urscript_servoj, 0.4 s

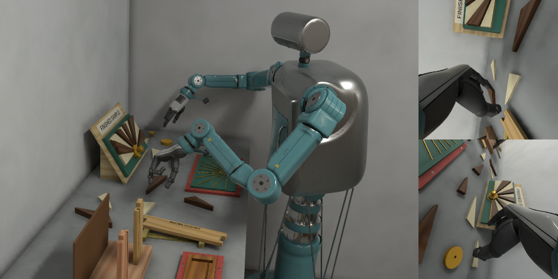R joints 20 72 -13 96 89 -49 -61, 514 -453 884, 34 -21 -92, 56 83 2, 44, tips 15 7 125, 15 87 125, 6 43 75. L joints 44 20 -43 107 3 -87 3, 567 153 872, 27 46 -85, -86 51 0, 30, tips 15 -16 125, 15 -78 126, 6 -44 74. Torso joints 271. Base. Camera 604 1552 1529, -13 -93 -34, -99 11 7
servoj([0.3470, 1.2527, -0.2294, 1.6679, 1.5613, -0.8633, -1.0617]) # right
rq_move(139) # right
set_thumb([0.015, 0.007, 0.125]) # right
set_index([0.015, 0.087, 0.125]) # right
set_middle([0.006, 0.043, 0.075]) # right
servoj([0.7648, 0.3410, -0.7541, 1.8611, 0.0493, -1.5119, 0.0547]) # left
rq_move(175) # left
set_thumb([0.015, -0.016, 0.125]) # left
set_index([0.015, -0.078, 0.126]) # left
set_middle([0.006, -0.044, 0.074]) # left
set_torso([0.271])
set_base([0.000, 0.000, 0.0000])

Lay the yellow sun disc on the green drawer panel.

servoj([0.2411, 1.1354, -0.1601, 1.4343, 1.7156, -0.7957, -1.6062]) # right
set_middle([0.006, 0.043, 0.074]) # right
rq_move(174) # left
set_base([0.000, 0.000, 0.0001])
